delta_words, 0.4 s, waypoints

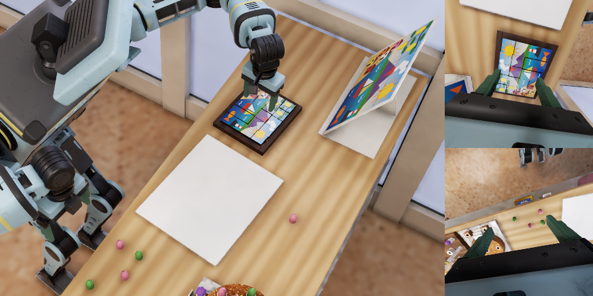R -291 1356 754, 0 100 0, 57 0 82, 110. L 176 1453 1204, -1 100 0, -80 -1 59, 74. Base. Camera 1579, 4 81 58, 100 -5 0

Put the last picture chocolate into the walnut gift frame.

R right 0 L left 76 up 33 near 74 tipaway 0 open 36 B500500500
